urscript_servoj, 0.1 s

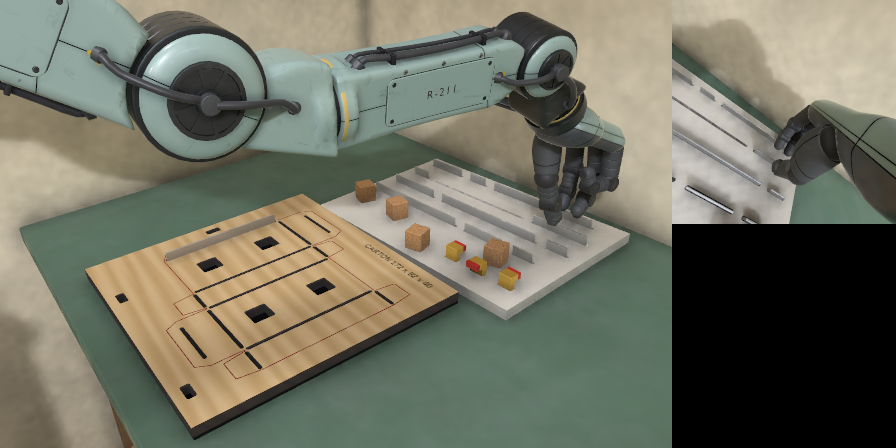R joints 19 51 41 10 -53 -15, 854 -221 54, 4 0 -100, 99 -12 4, 16, tips 19 38 149, 31 73 150, 8 73 150, -13 49 80. Torso joints 623. Base. Camera 142 -534 447, 61 63 -48, 70 -71 -5
servoj([0.3365, 0.8820, 0.7113, 0.1672, -0.9287, -0.2649])
rq_move(220)
set_thumb([0.019, 0.038, 0.149])
set_index([0.031, 0.073, 0.150])
set_middle([0.008, 0.073, 0.150])
set_ring([-0.013, 0.049, 0.080])
set_torso([0.623])
set_base([0.000, 0.000, 0.0000])

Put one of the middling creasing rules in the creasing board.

servoj([0.3340, 0.8766, 0.7181, 0.1591, -0.9266, -0.2580])
set_ring([-0.013, 0.049, 0.079])
set_base([0.000, 0.000, 0.0001])
